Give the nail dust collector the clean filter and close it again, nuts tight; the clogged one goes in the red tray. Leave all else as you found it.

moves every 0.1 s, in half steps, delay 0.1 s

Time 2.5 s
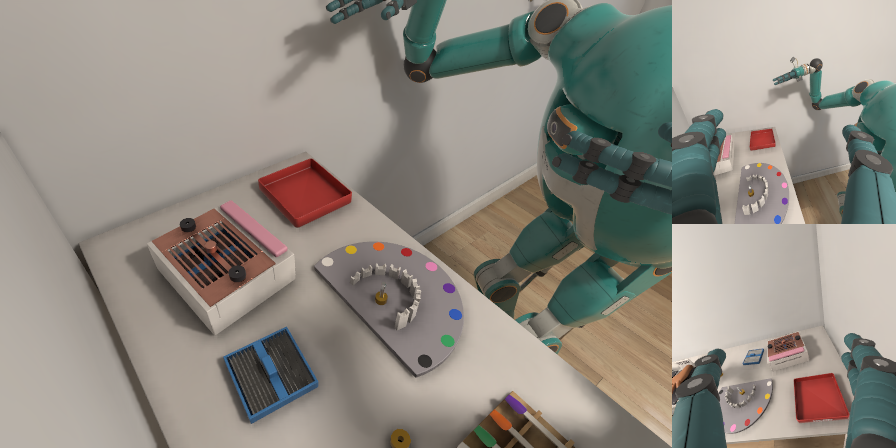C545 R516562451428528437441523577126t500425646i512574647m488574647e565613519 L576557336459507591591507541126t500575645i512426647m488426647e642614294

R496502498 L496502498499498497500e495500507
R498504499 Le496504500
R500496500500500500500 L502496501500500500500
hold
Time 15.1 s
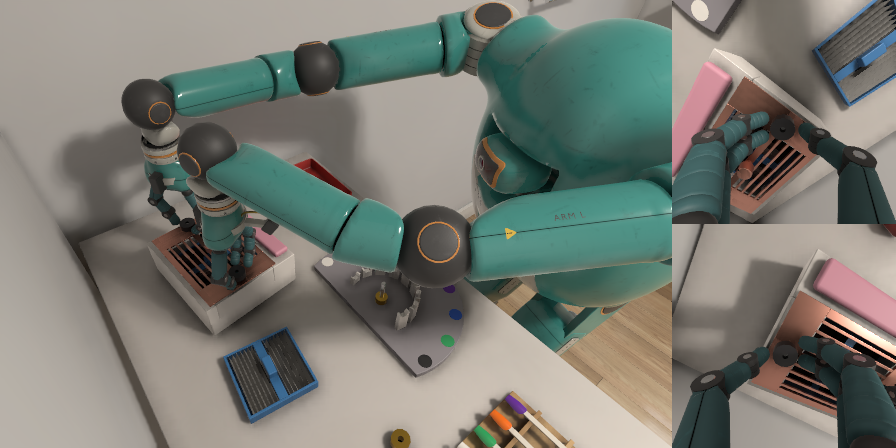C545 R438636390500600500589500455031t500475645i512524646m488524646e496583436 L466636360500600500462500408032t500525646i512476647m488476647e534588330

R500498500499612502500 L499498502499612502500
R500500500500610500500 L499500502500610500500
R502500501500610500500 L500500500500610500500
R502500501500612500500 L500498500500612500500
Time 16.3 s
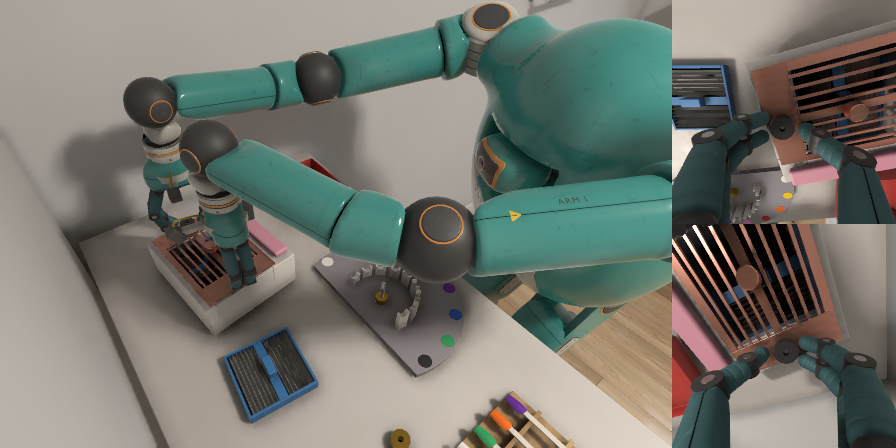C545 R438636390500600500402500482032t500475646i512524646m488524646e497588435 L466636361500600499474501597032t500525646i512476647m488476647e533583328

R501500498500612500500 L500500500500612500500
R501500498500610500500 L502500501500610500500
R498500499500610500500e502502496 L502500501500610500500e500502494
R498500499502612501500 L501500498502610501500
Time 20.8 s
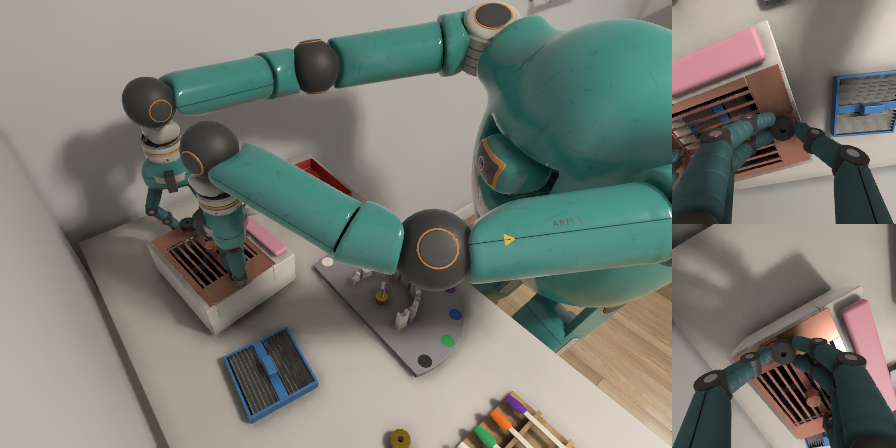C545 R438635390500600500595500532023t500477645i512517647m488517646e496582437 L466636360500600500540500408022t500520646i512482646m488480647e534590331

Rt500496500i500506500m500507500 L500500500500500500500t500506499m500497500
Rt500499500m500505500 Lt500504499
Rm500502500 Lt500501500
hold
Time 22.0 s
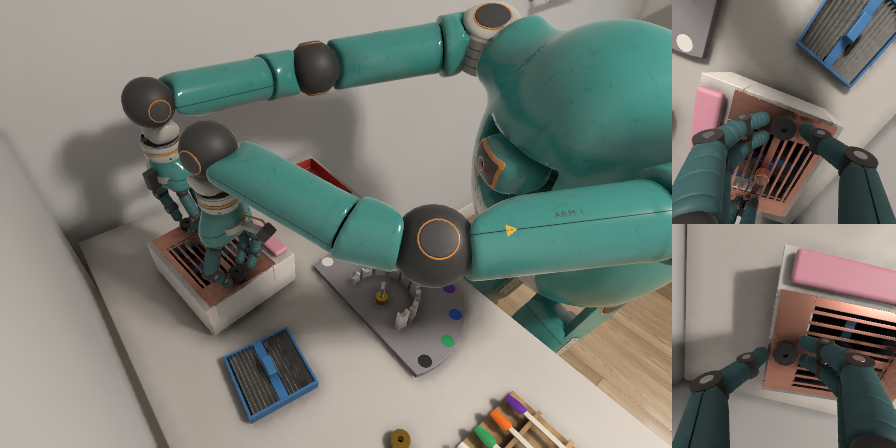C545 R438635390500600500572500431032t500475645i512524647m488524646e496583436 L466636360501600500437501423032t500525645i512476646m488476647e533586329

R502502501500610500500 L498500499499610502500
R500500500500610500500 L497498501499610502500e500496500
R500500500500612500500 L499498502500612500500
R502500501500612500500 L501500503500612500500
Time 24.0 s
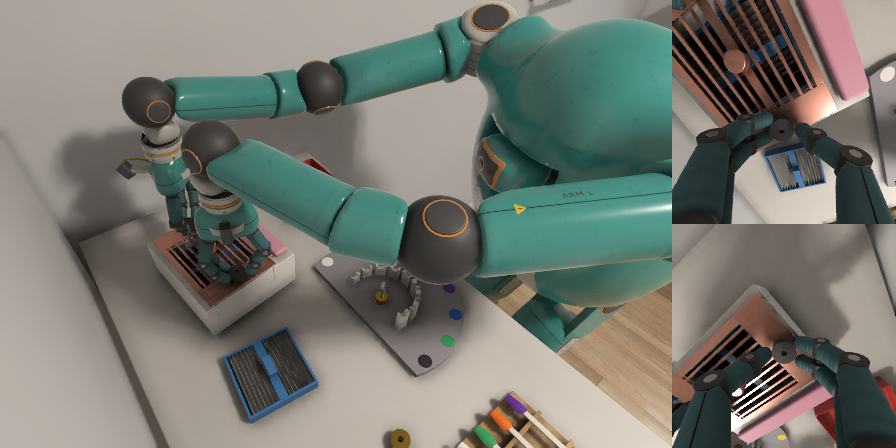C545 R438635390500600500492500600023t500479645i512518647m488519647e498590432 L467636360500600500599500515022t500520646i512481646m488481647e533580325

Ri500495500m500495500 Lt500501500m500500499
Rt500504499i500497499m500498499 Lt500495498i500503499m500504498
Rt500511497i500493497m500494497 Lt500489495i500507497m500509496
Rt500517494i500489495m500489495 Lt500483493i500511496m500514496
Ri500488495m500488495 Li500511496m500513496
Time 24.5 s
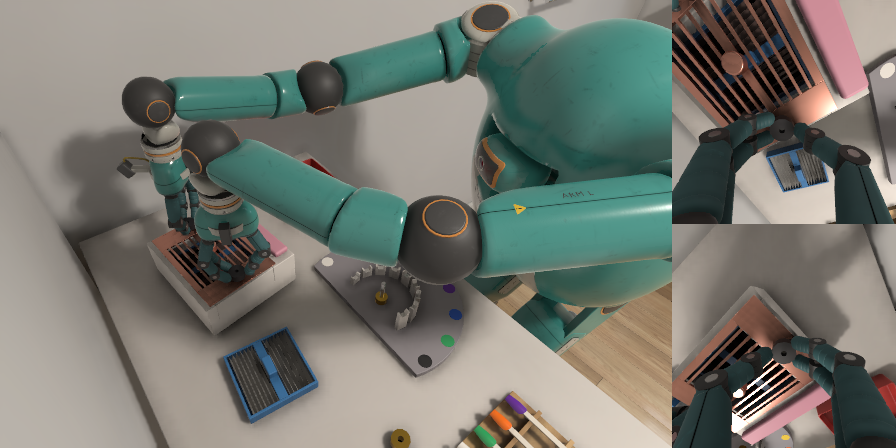C545 R438635390500600500493500600018t500480645i512516646m488516646e498590432 L467636360500600500599500515019t500518645i512482646m488482646e533580325

R500500500t500515494i500487495
Rm500488496
hold
hold
R500500500500454500500 L501500503500454500500
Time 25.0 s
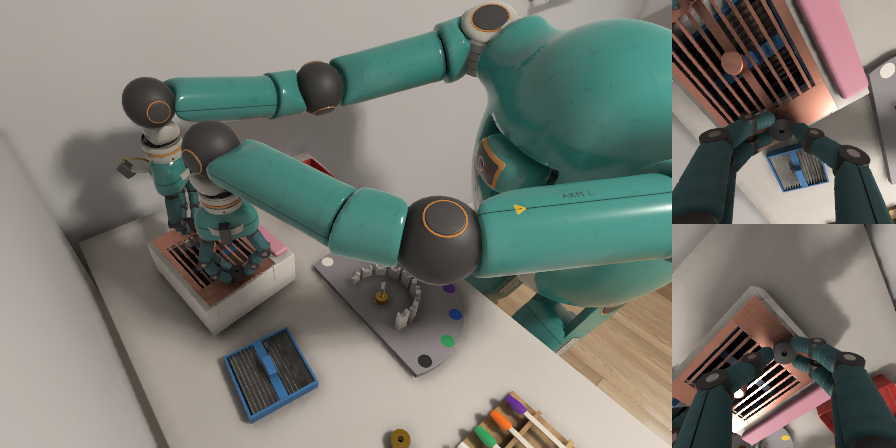C545 R438636390500600500493500600018t500481645i512515646m488516646e498590432 L467636360500600500599500515018t500518645i512482646m488482646e533580325

R502500501500408500500 L501500503500408500500
R502500501500390500500 L499500502500390500500e502510505
R502500501500390500500 L499500502501388498500
R502500501500390500500 L500500500501388498500t500488495i500509497m500511496
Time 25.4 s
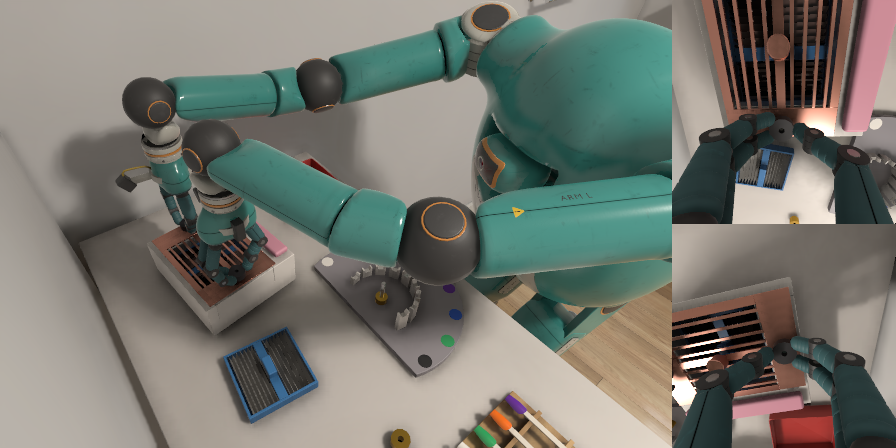C545 R438635390500600500427500568018t500481645i512515646m488516646e498589433 L467636361500600500562500578018t500518645i512482646m488482647e533582327

R502500501500388500500 L500498500500390500500t500486495i500510497m500512496
R502500501500388500500 L502500501500390500500t500485494i500511496m500513495
R501500503500388500500 L502500501500388500500
R501500503501388498500e499486508 L502500501500388500500
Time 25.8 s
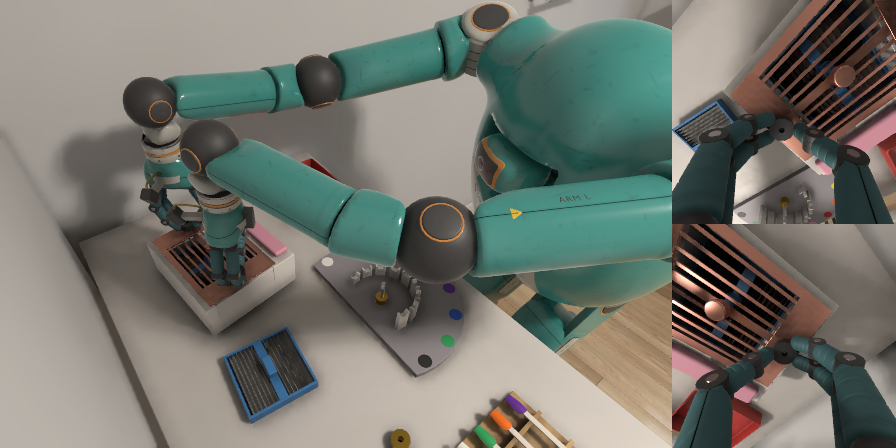C545 R438635390500600500400500492017t500481645i512515646m488516646e497588434 L466636361500600499484501599018t500518645i512482646m488483646e533582327

R501500503501390498500 L502500501501390498500e501512507
R501500503500390500500 L502498501501390498500
R501500503500388500500 L502498501500388500500
R501500503500388500500 L502498501500388500500
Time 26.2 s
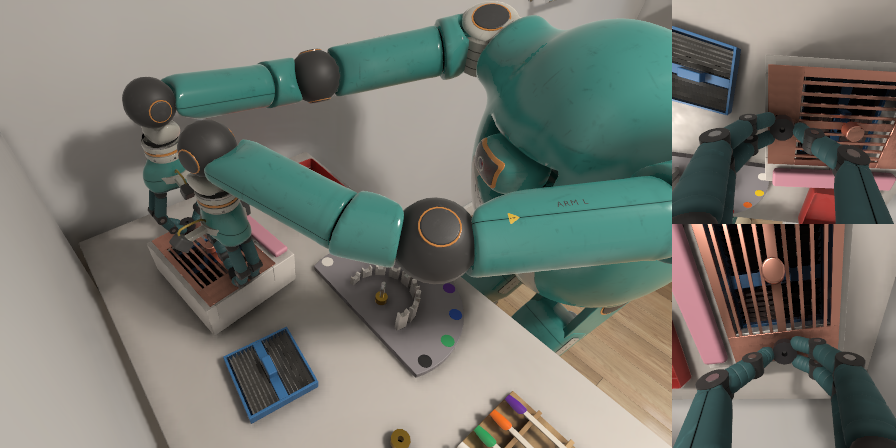C545 R438635390500600500438500421017t500481645i512515646m488516646e497586435 L466636360500600499417500555018t500518645i512482646m488483646e533584329

R501500503500390500500 L502498501500390500500
R501500503501390498500 L504500502501390498500
R501500503501388498500 L504500502501388498500
R501500503502388501500 L504498502500388500500e503514503
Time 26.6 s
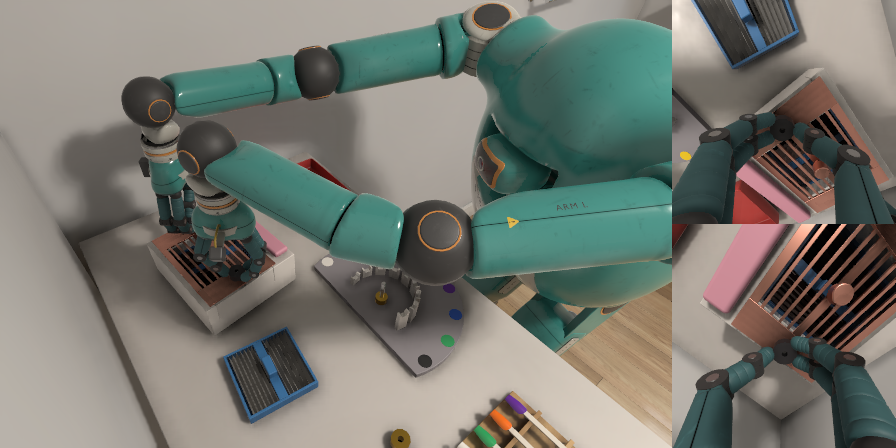C545 R438635390500600500516500401017t500481645i512515646m488516646e496584435 L466636360501600500403500476018t500518645i512483646m488483646e533585329

R501500503500390500500 L504498502500390500500
R499500502500390500500 L503498503500390500500
R499500502500388500500 L503498503501388498500
R499500502500388500500 L503498503503388499500
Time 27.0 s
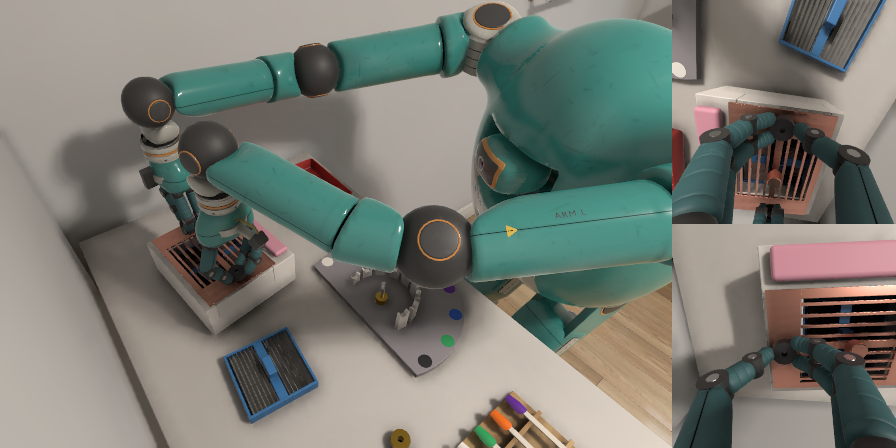C545 R438635390500600500577500437017t500481645i512515646m488516646e496584436 L466636360500600500443500418018t500519645i512483646m488483646e534587329

R499500502500390500500t500511496i500491497m500491497e498488504 L503500503502390501500t500488495i500507497m500509497
R499500502500390500500t500504499i500497499m500497499 L503498503500390500500t500496498i500502499m500503499
R499500502500396500500t500499500i500501500m500501500 L501498503500396500500t500501500i500499500m500499500
R499500502500434500500t500498500i500502500m500502500 L501500503500436500500t500502500i500498500m500498500
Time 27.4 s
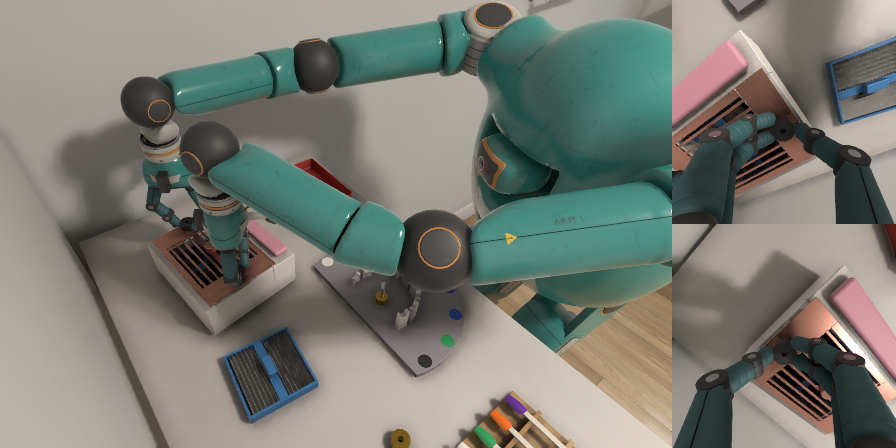C545 R438635390500600500597500522020t500480645i512516646m488517646e496582436 L467636360500600500530500405020t500520645i512482646m488482646e534589330

Rt500497500i500503500m500503500 L501500503500476500500t500503500i500497500m500497500
Rt500496500i500504500m500504500 Lt500503500i500496500m500496500
Lt500503500
R501500498t500499500i500505500m500504500
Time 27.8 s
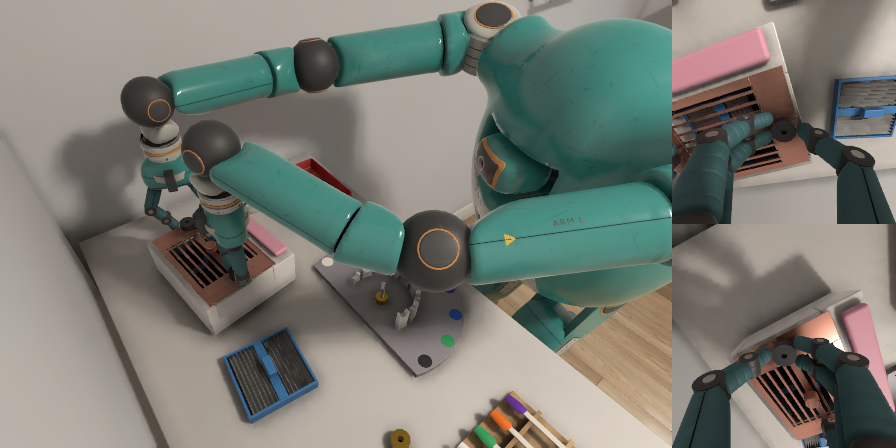C545 R438635390500600500595500532027t500476645i512520647m488521646e496581436 L467636360500600500540500409028t500523645i512479646m488478646e534590330

Li500498500m500498500
Rt500500501 L499500497i500498501
Rt500499500 L499498497
Ri500501500
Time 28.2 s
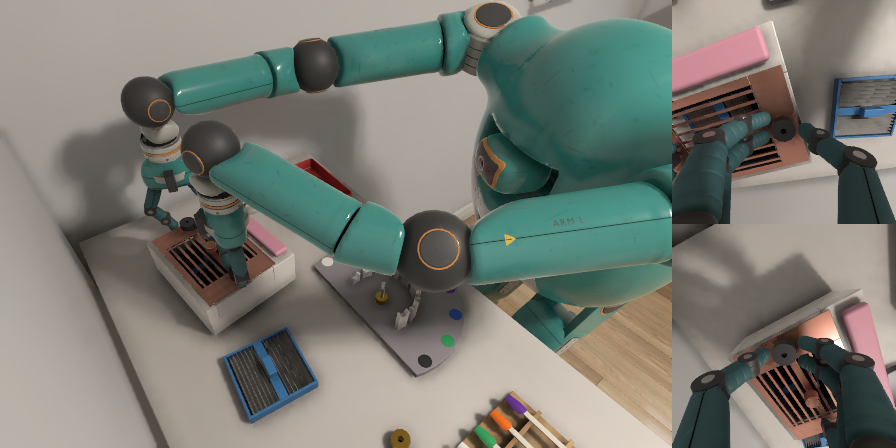C545 R438635390500600500595500532031t500475646i512523647m488523646e496582436 L467636360500600500540500408031t500524645i512477646m488477647e534589330

hold
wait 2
R500500500500544500500 L500502500500546500500e501500503
R500500500502590501500 L500502500500592500500
R499500502502610501500 L498500499500610500500
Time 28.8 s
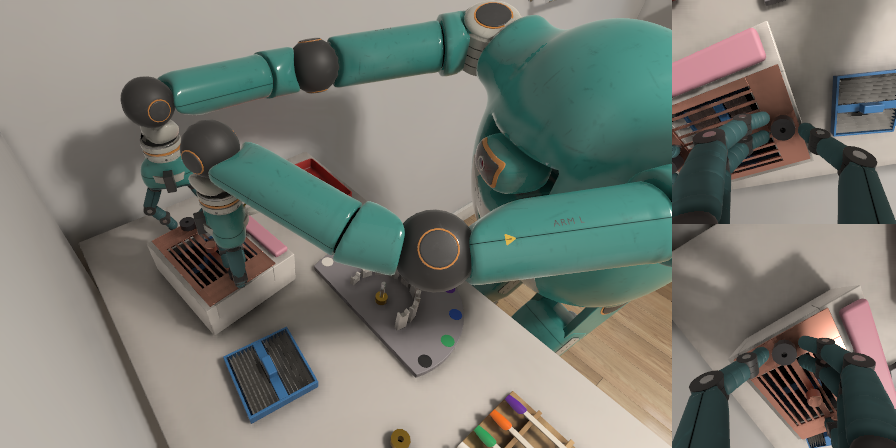C545 R438635390500600500599500510032t500475645i512524647m488524646e496582436 L467636360500600500518500402031t500525645i512476647m488476647e534589330

R501502503500612500500 L498500499500610500500
R501500503499612502500 L499500502500612500500
R502500501500610500500 L499498502500612500500
R500500500500610500500 L500498500499610502500
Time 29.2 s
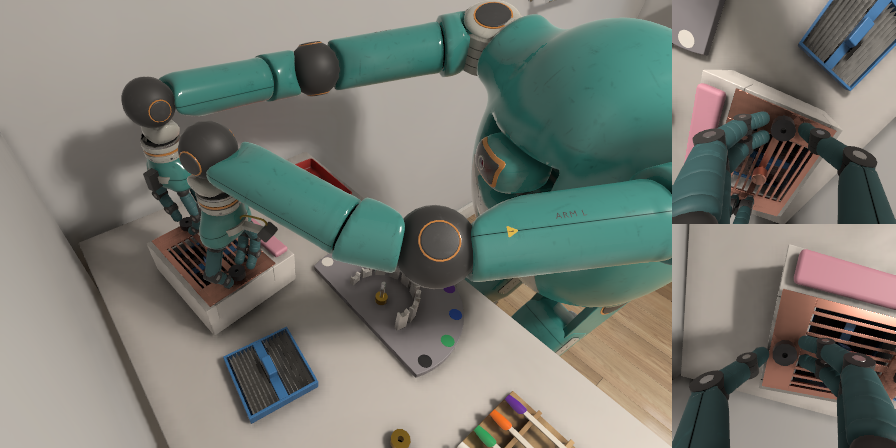C545 R438635390500600500575500434032t500475645i512524647m488524646e496584436 L466636360500600500440500420031t500525645i512476647m488476647e534586329

R500500500500612500500e499502502 L498500499499610502500e499498497
R502500501500612500500 L499500502500612500500
R502498501500610500500 L500500504500612500500
R500498500500610500500 L499498502500610500500
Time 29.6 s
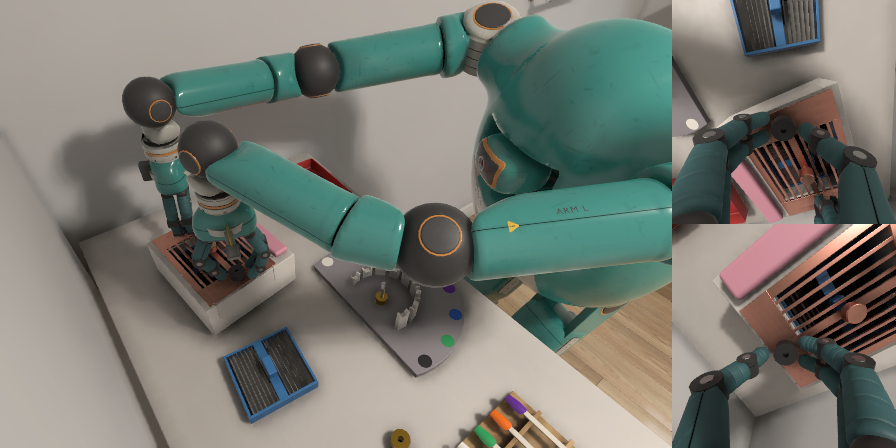C545 R438635390500600500502500400032t500475645i512524647m488524646e496585436 L466636360501600500400501490031t500525645i512476647m488476647e533585329

R501502498500612500500 L500500500500610500500
R501502498500612500500 L500500500500612500500
R503500499500610500500 L502500501499612502500
R502498501500610500500 L502500501501610503500
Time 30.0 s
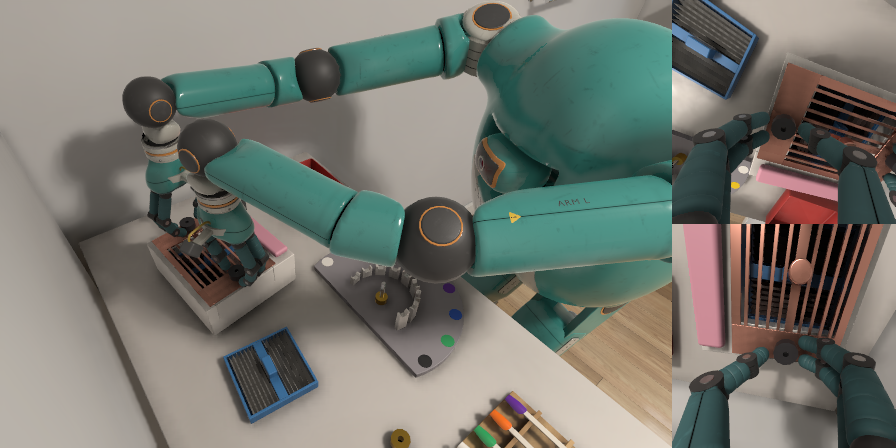C545 R438635390500600500428500431032t500475645i512524647m488524646e497587435 L466636360501600500426501567031t500525645i512476647m488476647e533583328

R500500500500612500500e501502498 L502500501500610500500
R499500497500612500500 L500500500500612500500
R499500497500610500500 L499500502500612500500e500500500
R501502498500610500500 L502502501500610500500
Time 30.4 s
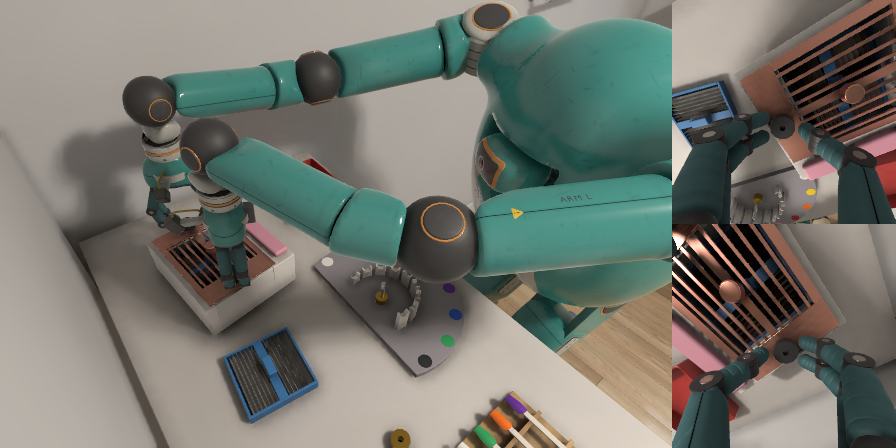C545 R438635390500600500400500507032t500475645i512524647m488524646e497588434 L466636361500600500499500600031t500525645i512476647m488476647e533582327

R500500500502612501500 L502500501500610500500
R500498500500612500500 L501498498499612502500
R500500500500610500500t500503500i500496500m500496500 L501500498500612500500t500496500i500505500m500504500
R498500499500610500500t500504500i500495500m500495500 L501500498500610500500t500495500m500505500
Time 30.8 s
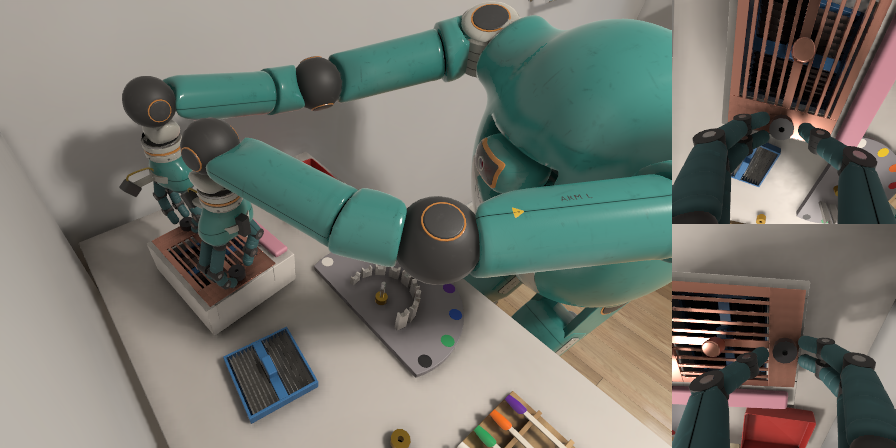C545 R438635390500600500438501578032t500475645i512524647m488524646e498590433 L467636361500600500573501568031t500524645i512476647m488476647e533581326

R498500499500604500500i500495500e502500494 L500500500500602500500t500495500i500505500
R500502500500566500500t500504500i500495500m500495500 L501500498500566500500t500495500i500505500m500505500
R500500500t500504500i500495500m500495500 Lt500495500i500501500m500505500
Rt500504500i500495500m500495500 L500502500500504500500t500500499m500505500
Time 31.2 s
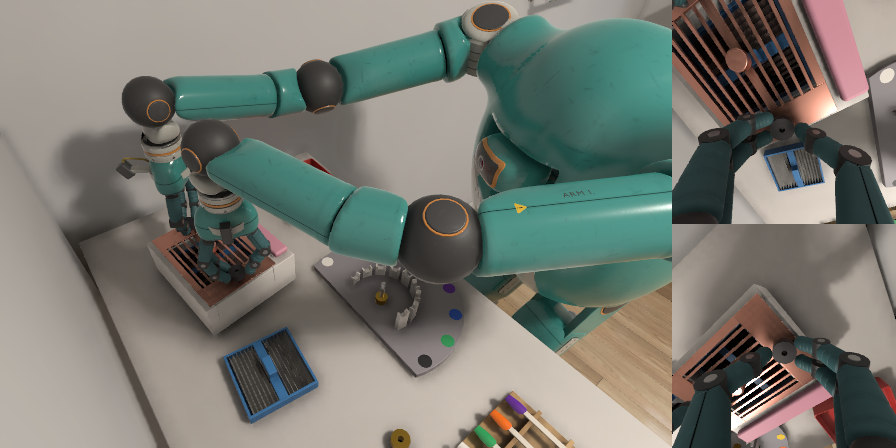C545 R438635390500600500492500600022t500479645i512518647m488518646e498590432 L467636360500600500599500516021t500519646i512481647m488481647e533580325

R500500500500500500500t500499500i500500499m500495500 Lt500495498i500506498m500504499
Rt500503499i500497499m500498499 Lt500489496i500511497m500508497
Rt500509496i500492497m500494497 Lt500488496i500510497
Rt500512496i500491497m500493497 L502500501t500488496i500510497m500508497
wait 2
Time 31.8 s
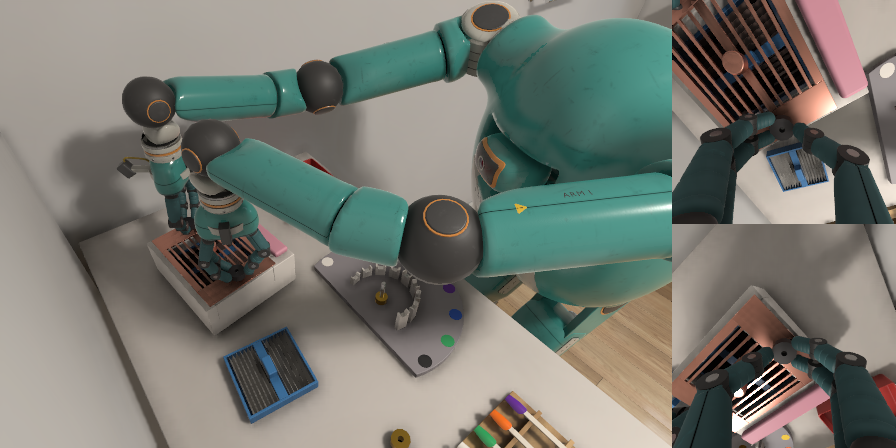C545 R438635390500600500492500600018t500481645i512516646m488515646e498590432 L467636360500600500599500515018t500518645i512482647m488483647e533580325

Lm500509497
R500500500500496500500 L500500500500494500500
R500500500500460500500 L500500500500458500500t500488495i500511496
R500500500500416500500 L499500502500416500500
R502500501500394500500 L499500502500396500500m500510496e500510506
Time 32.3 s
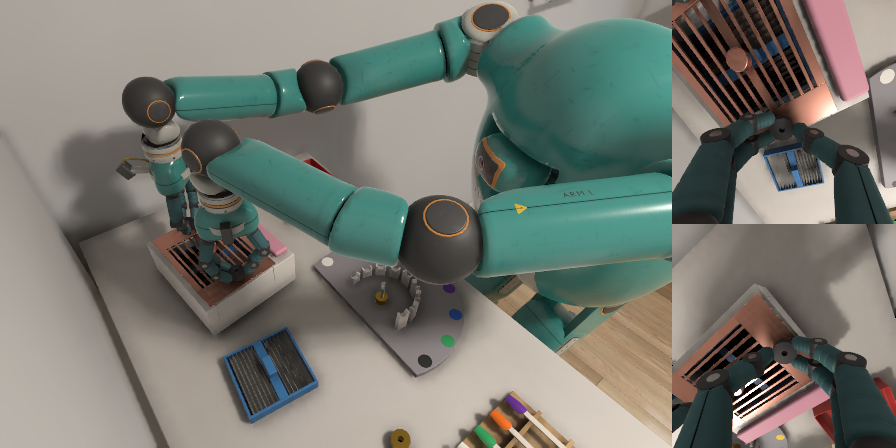C545 R438635390500600500472501596017t500481645i512516646m488515646e498589432 L467636360500600500593501536018t500518645i512482647m488483647e533580326

R502500501500390500500 L499500502500392500500t500487495
R502500501500390500500 L500500500501390498500
R502500501500390500500t500511496i500490497m500491497 L500500500501390498500t500486495i500512496m500511496
R502500501500390500500t500512496 L500500500500390500500t500485494i500513495
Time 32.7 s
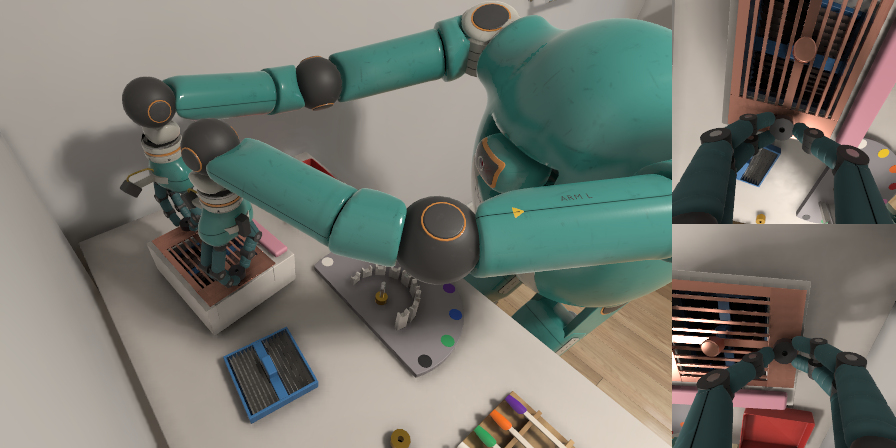C545 R438635390500600500411500546017t500481645i512517646m488515646e497588434 L466636361500600500538500592017t500517645i512482647m488483646e533581327

R501500503500390500500t500513495i500488496m500489496 L500500500500390500500m500512496
R501500503500390500500t500514495i500487496 L500500500500390500500
R501500503500390500500i500487495e497486507 L500500500500390500500e502512505
R502500501501390498500 L500500500500390500500
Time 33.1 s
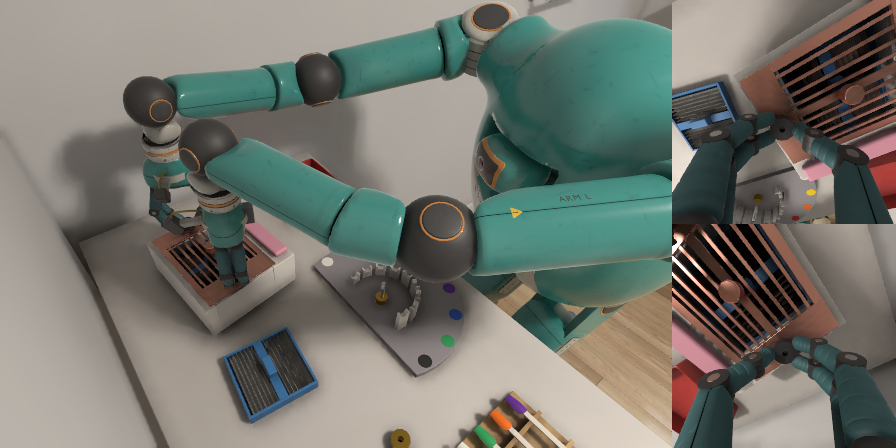C545 R438635390500600500406500466017t500482645i512517646m488515646e497587435 L466636361500600499459500591017t500518645i512483646m488484646e533583328

R502500501501390498500 L501500498501390498500
R502500501500390500500 L503500499501390498500
R501500503500390500500 L503500499500390500500
R501500503500390500500 L502500501500390500500
